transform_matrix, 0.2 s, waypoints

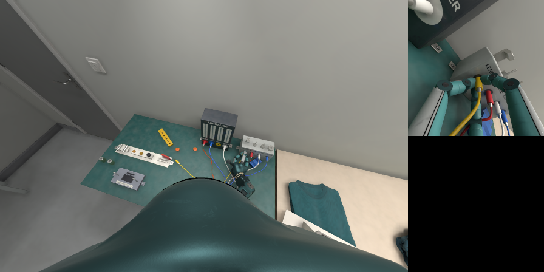R 473 -294 849, 89 -46 -5, -38 -78 50, 4, tips 0 -8 149, 16 9 150, -5 3 149. Base. Camera 96 -5 1651, 55 -4 -83, -7 -100 0
matrix: 0.266 -0.379 0.886 0.473 0.426 -0.779 -0.461 -0.294 0.865 0.500 -0.046 0.849; gripper: 0.004; thumb: 0.000 -0.008 0.149; index: 0.016 0.009 0.150; middle: -0.005 0.003 0.149
base: 0.000 0.000 0.000

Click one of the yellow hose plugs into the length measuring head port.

matrix: 0.271 -0.373 0.887 0.476 0.429 -0.778 -0.459 -0.294 0.862 0.505 -0.051 0.850; gripper: 0.019; thumb: 0.000 -0.021 0.153; index: 0.018 0.010 0.152; middle: -0.018 0.011 0.153
